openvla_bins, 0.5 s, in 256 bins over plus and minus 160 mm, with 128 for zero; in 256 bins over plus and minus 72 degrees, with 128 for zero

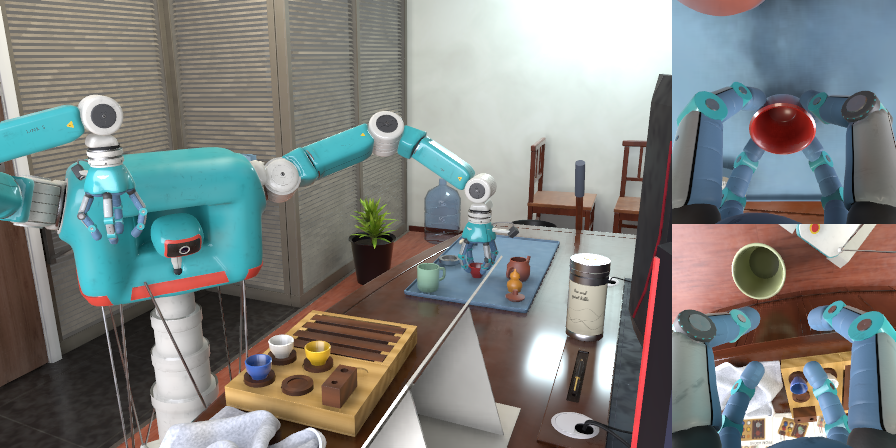R -404 15 1071, 3 96 27, 98 -9 19, 51, tips 0 -32 123, 32 0 123, 0 32 123, -32 0 123. L 377 114 1546, 3 96 27, 29 25 -92, 39, tips 0 25 123, 27 0 123, 0 -28 123, -27 0 123. Base. Camera 564, -3 -96 -26

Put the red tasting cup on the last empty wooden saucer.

128 128 128 128 128 128 103 128 128 128 128 128 128 128 128 128 128 128 128 119 114 116 128 129 128 50 128 127 127 126 128 127 128 130 127 130 128 127 128 128 128
